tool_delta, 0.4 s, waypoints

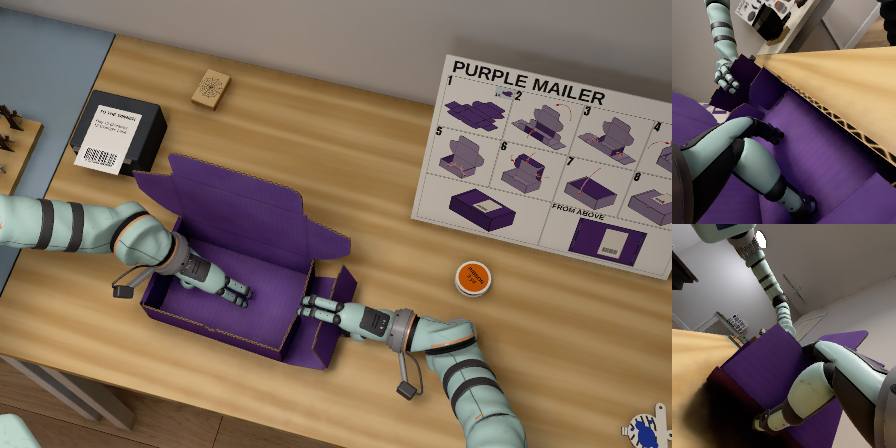R -37 1280 394, -70 67 25, -63 -74 22, 64, tips 13 -2 104, 18 76 105, 4 73 105. L -206 1333 456, 4 100 7, -95 2 30, 81, tips 12 7 102, 18 -89 104, 3 -89 105. Base. Camera 1346, -1 92 39, 100 1 0

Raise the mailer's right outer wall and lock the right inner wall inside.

R499525514520501500459t501532498i500483499m500491499 L502503513499501499488t505499500i500501500m501506503 B500500500
